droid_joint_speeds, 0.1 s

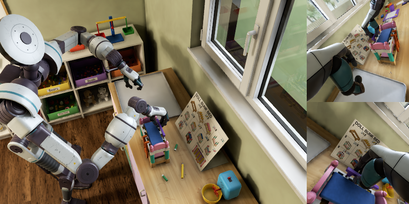R joints 63 19 -46 104 22 -85 28, 747 26 220, 7 -6 -100, 93 36 4, 6, tips 21 41 153, 33 68 154, 9 68 154. L joints 37 74 -25 134 50 -54 32, 571 279 277, 14 -6 -99, -91 39 -16, 21, tips 24 -30 133, 25 -87 136, 9 -55 93. Torso joints 496. Base. Camera 843 -1106 1564, -8 70 -71, 100 6 -5

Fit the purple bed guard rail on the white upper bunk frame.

[-0.01, -0.01, -0.03, -0.04, -0.04, 0.01, -0.01, 1.00, 0.000, 0.000, 0.000, 0.000, 0.000, 0.000, 0.000, 0.000, 0.000, -0.01, 0.01, 0.00, 0.00, 0.00, 0.01, 0.00, 0.82, 0.000, 0.000, 0.000, 0.000, 0.000, 0.000, 0.000, 0.000, 0.000, 0.000, 0.000, 0.000, 0.00]
